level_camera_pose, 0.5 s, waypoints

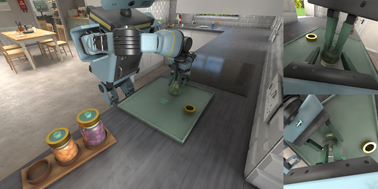R 195 385 686, 0 100 2, 59 1 -81, 15. L 193 414 684, -42 26 -87, -90 1 44, 68. Base. Camera 1381, -1 57 82, 100 2 0
R549596422500600502559501419015 L548603421458526413410501544068 B500500500

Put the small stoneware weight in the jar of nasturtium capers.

R549595422500600502559501419015 L548603421458526413410501544056
